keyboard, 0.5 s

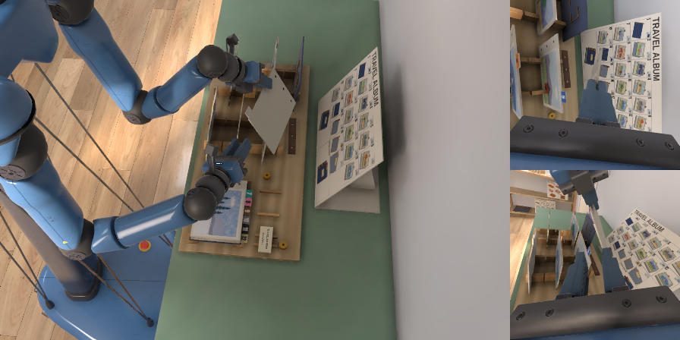R -33 1114 843, 40 19 90, 86 -40 -30, 24. L 34 1093 1039, 60 71 36, 80 -53 -29, 2. Base. Camera 1399, 0 82 57, 100 0 0

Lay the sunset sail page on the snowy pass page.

R> d2 r11 w12 k1 l7 L> x1
